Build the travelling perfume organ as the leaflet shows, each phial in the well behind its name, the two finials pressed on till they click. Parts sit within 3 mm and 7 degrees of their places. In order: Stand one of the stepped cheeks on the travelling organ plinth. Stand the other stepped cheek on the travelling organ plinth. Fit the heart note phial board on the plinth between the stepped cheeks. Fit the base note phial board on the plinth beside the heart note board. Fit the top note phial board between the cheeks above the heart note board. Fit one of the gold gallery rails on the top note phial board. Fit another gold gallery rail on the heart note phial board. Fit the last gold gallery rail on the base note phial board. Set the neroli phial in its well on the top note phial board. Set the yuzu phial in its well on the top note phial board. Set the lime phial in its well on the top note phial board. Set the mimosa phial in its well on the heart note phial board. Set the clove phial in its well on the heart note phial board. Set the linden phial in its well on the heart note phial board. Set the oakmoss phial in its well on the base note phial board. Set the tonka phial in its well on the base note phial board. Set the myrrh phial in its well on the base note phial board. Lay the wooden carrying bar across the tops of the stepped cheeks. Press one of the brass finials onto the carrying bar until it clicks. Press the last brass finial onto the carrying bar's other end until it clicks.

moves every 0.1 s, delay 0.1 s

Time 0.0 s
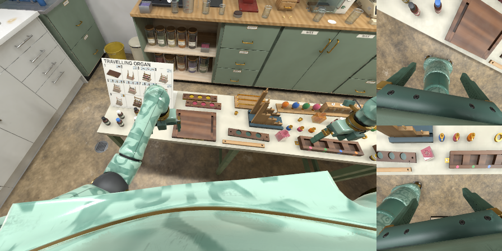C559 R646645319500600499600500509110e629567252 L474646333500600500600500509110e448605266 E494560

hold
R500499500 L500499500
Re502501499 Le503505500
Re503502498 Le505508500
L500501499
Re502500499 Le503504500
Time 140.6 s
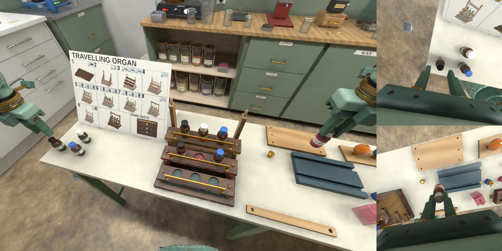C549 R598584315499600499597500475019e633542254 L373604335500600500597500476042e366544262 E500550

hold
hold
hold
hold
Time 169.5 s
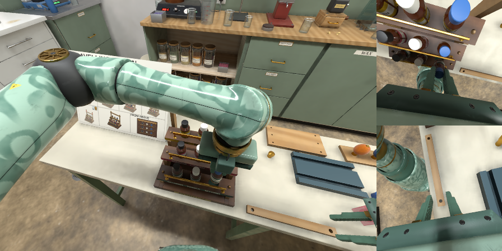C549 R596617264455588512525500597033e632514211 L519596294499600500597501476020e449535310 E500550

L499515499
L500509499
L500505499e499508500
L500504500
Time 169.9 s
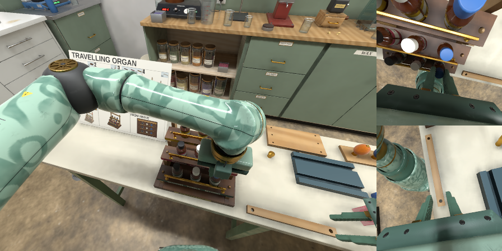C549 R596617264455588512525500597033e632514211 L519601294500600501597501476020e449539310 E500550

L499505500
L499506500
L500505499
L500503500
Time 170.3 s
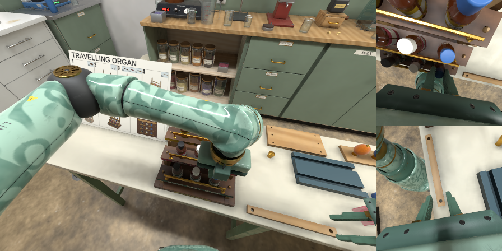C549 R596617264455588512525500597033e632514211 L519604294500600501597501476020e449542309 E500550

hold
hold
hold
hold
R497505500 L500500500500500500510
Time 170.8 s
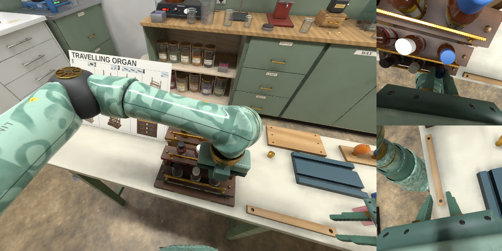C549 R596617264455588512525500597033e632514211 L519604294500600501597500476020e449543309 E500550

R493512500500501500500 L500500500500500500509
R490517501
R489519502
R491516501
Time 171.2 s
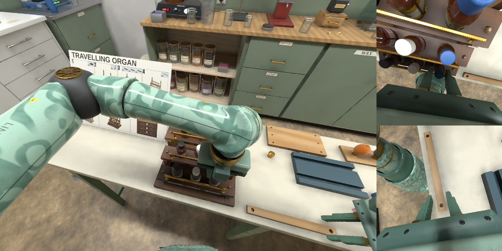C549 R593623264454588512526500597033e633517215 L519604294500600500597500476029e449543309 E500550

R494511501500500500467 L499498499
L499491499
R499501500 L498485500
L491483501
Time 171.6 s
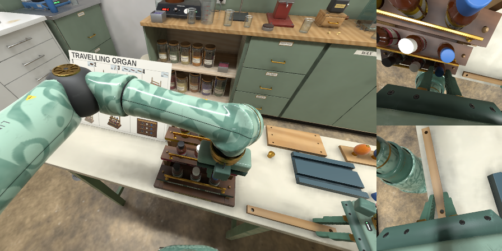C549 R591627265454588512526501597021e635521219 L519602294500600501597500476029e449542309 E500550

L481485503500500500513
L466489507
L454493509e451498500
L449496511e446502496
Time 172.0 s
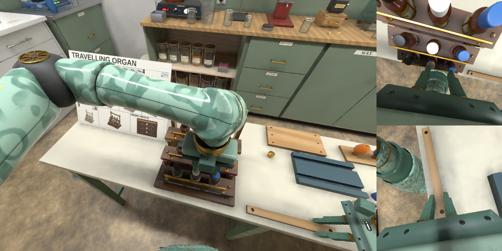C549 R591627265454588512526501597021e635521219 L511596296500600501597500476042e440536310 E500550

R500499500 L448498514e445502492
R500492499 L448499517e446503488
R499482500 L448500518e448504484
R497468503500500499500 L448501519e450505480
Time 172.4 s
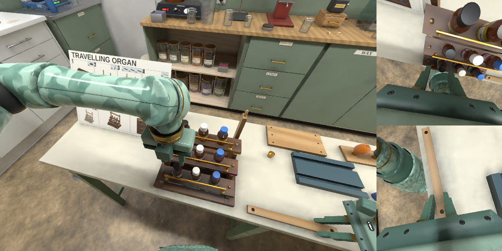C549 R591625265455588512526500597021e635520218 L486595303500600501597500476042e416537307 E500550

R494458507 L449504518
R488454514 L449507517
R482455521 L450508516
R478459527 L455506514499500500500
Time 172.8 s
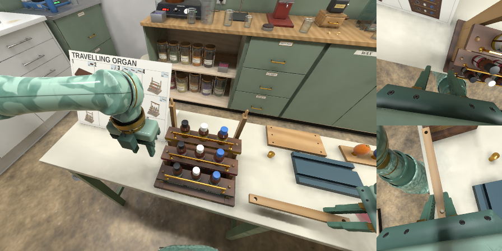C549 R587607270456589512526500597021e631511213 L464597311500600501597500476042e396540297 E500550

R475463531 L462504511
R473467533 L474502507
R472468534 L485500504
R471468534 L493499502
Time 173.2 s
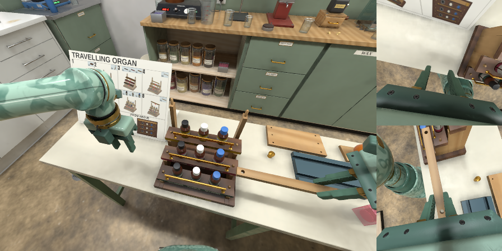C549 R577592283456589511526500597021e632511218 L450599315501600500597499476042e384542288 E500550

R471468533500499501500e513542538 L497499501
R472469529e511563543
R475471525e503582549
R475471526500501501500e489581562
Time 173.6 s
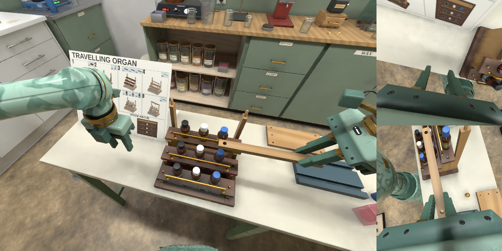C549 R565579296455589511525501597021e637529234 L449599316500600500597500476042e382542286 E500550

R470469529
R466470532501499500500
R464475533
R464482535
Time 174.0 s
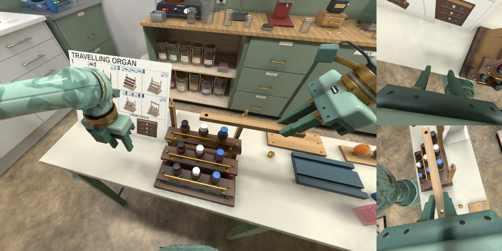C549 R552566309455589511525501597021e629553263 L449599316500600500597500476042e383542286 E500550

R464489538
R467495537
R471500533
R479503524
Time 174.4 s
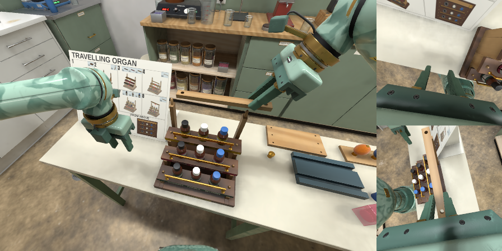C549 R539562323455589510525501597021e614553284 L449599316500600500597500476042e383542286 E500550

R488506514
R495505506
R498503502
hold
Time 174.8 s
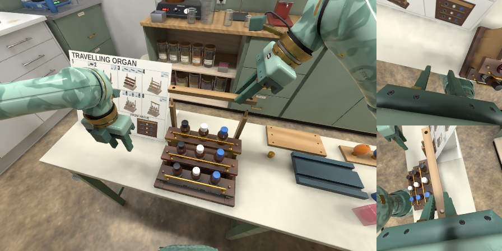C549 R533564331455588511525501597021e607554290 L449599316500600500597500476042e382542286 E500550

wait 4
R500500500
hold
hold
hold
R498501494
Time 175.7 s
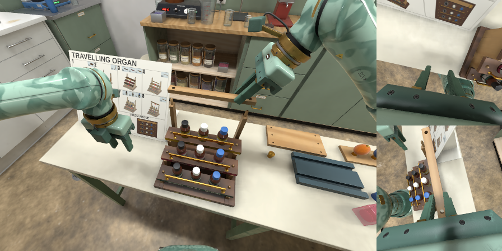C549 R533564331455588511525501597021e607554290 L449599316500600500597500476042e382542286 E500550

R497502489500499501500
R497503488
R497502490
R498503494
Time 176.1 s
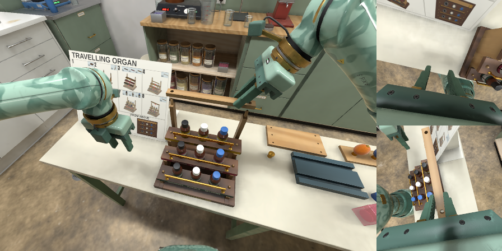C549 R531565328454588511524501597021e608555289 L449599316500600500597500476042e382542286 E500550

R500503498
R501504500
R500505500
R500508499
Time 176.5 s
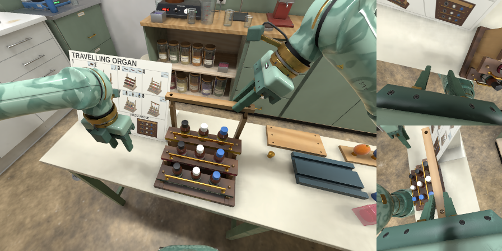C549 R531567327454588511524501597021e609556289 L449599316500600500597500476042e382542286 E500550

R500510499
R500511499e498511497
R500509499
R500505500
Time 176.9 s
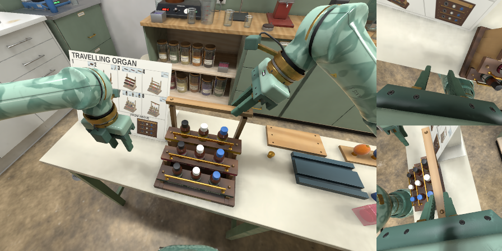C549 R531571327454588511524501597021e609560287 L449599316500600500597500476042e382542286 E500550

R500501500
hold
hold
R500500499500500500511
hold
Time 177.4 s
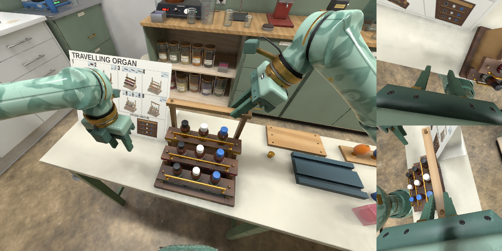C549 R531573327454588511524501597021e608561287 L449599316500600500597500476042e382542287 E500550

hold
R500500500
R502496499
R506488498
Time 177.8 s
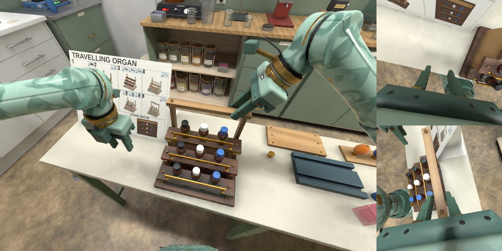C549 R531573327454588511524501597032e608561287 L449599316500600500597500476042e382542287 E500550

R513483495500503499500
R519483491499508498500
R522490488498513496512
R521501487497517495500
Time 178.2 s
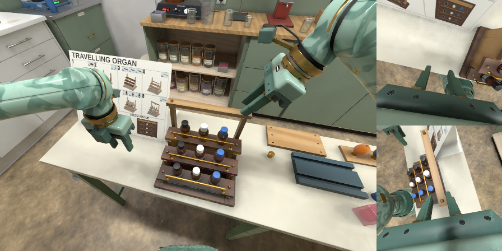C549 R537566324457589514532501595032e613556285 L449599316500600500597500476042e382542286 E500550

R518510487496518495500
R516515488496518495500
R516518490497519495500e511500487
R517521492497519495500
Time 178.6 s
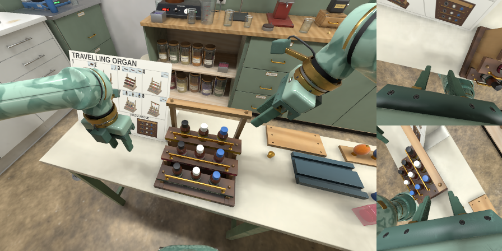C549 R545571319468593519557502582044e620551279 L449599316500600500597500476042e382542286 E500550

R518525494496518495500
R519527497496518496500
R521531501496519496500
R523535505495519496500
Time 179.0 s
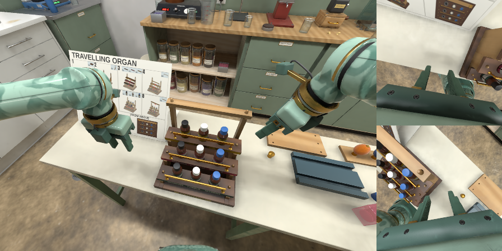C549 R553582317480596522577502563044e624552273 L449599316500600500597500476042e382542286 E500550

R523537508495518497500
R523536510495518497500
R523533510495519497500
R521529508494519498500
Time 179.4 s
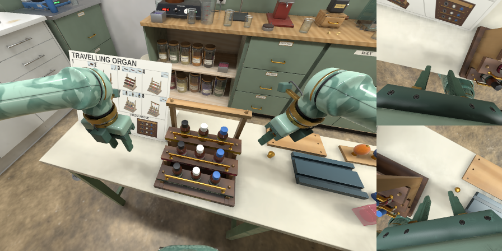C549 R563598320491598518592502539044e625556268 L449599316500600500597500476042e382542286 E500550

R519523506494518498500
R517518504495518498500
R516514502495519499500
R515510501494519500500
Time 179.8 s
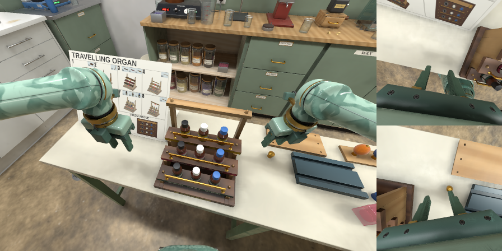C549 R572608323497599511599501512044e625558267 L449599316500600500597500476042e382542286 E500550

R514508500494518500500
R513508500494518499500
R510509500495516499500
R507509500497510500500
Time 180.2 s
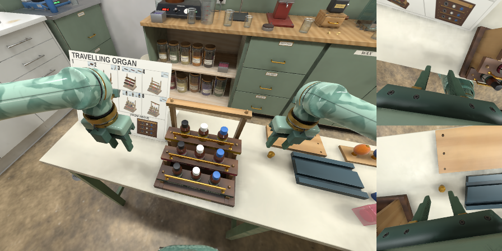C549 R578612323500600502599501484044e625558267 L449599316500600500597500476042e382542286 E500550

R503508499499505500500
R502504499500502500500
R500501499500501500500
hold
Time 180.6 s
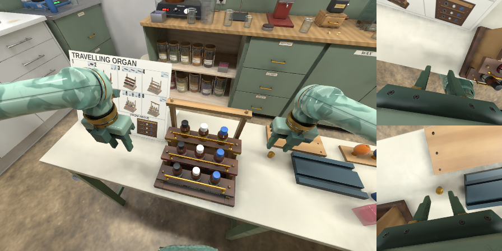C549 R579615323500600500597500476044e625559267 L449599316500600500597500476042e382542286 E500550

hold
hold
R500507500
R500515500499500500500e496511499
R500522499
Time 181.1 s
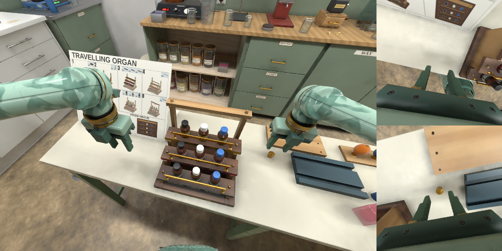C549 R579616323500600500597500476044e625559267 L449599316500600500597500476042e382542287 E500550

R500524499
R500520499500500499500
R500514499
R500507499
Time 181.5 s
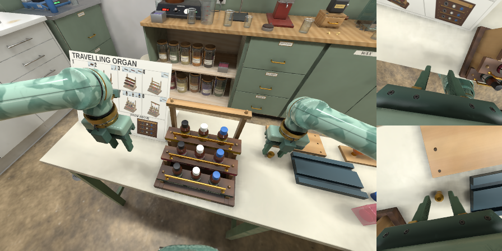C549 R579626323500600499597499476044e623565267 L449599316500600500597500476042e382542287 E500550

hold
hold
R500499500500500500460
R500499500500500500460
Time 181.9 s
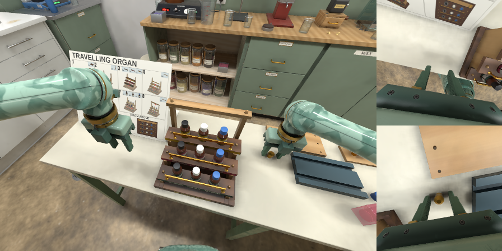C549 R579628323501600499597499476044e623566267 L449599316500600500597500476042e382542287 E500550

R500499500500500500468
hold
R500498499
R500492499
R499484500
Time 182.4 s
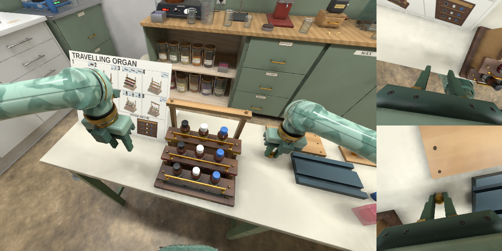C549 R579628323501600499597499476021e623565267 L449599316500600500597500476042e382542287 E500550

R494470501
R488459502
R482455504
R476455506
